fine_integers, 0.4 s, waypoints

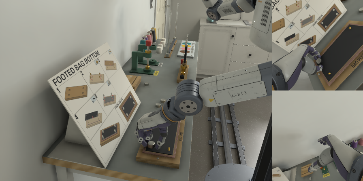R 544 -362 459, 49 66 -57, 75 -65 -11, 96, tips 15 -12 123, 21 106 124, 4 106 125, -13 107 122, -28 104 102. L 557 424 43, 0 0 -100, -89 46 1, 25, tips 15 -26 124, 24 -66 126, 6 -67 125, -10 -41 61, -22 -40 55. Base. Camera 576 1036 515, 5 -90 -43, -100 -6 2
54392,-36158,45882,-22454,-9454,-10953,9600,1494,-1202,12307,2112,10563,12425,394,10632,12533,-1255,10667,12163,-2815,10435,10223,55746,42434,4272,16300,-26843,-95,2511,1462,-2642,12428,2393,-6636,12558,579,-6670,12535,-1013,-4072,6072,-2169,-4020,5520,0,0,0

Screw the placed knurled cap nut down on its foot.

54410,-36174,45879,-22359,-9609,-10871,9600,1492,-1200,12307,2112,10562,12425,393,10631,12533,-1256,10665,12164,-2815,10434,10224,55720,42194,4244,21437,-22968,-28,2486,1483,-2658,12429,2395,-6581,12489,577,-6681,12533,-1005,-4044,6377,-2176,-4027,5701,16,59,-1
